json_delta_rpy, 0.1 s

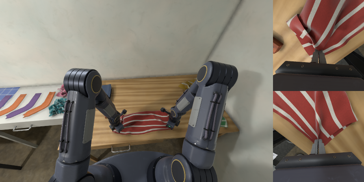R 360 -285 820, 0 1 -100, 77 -63 -1, 3. L 375 97 816, 1 0 -100, -77 -64 0, 2. Base. Head -6 49. Camera 67 -9 1598, 65 -6 -76, -10 -100 0

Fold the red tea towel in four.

{"left": {"position": {"x": -3.9, "y": 0.3, "z": 0.0}, "rotation": {"roll": 0.1, "pitch": 0.3, "yaw": 1.5}, "grip": 0.00}}
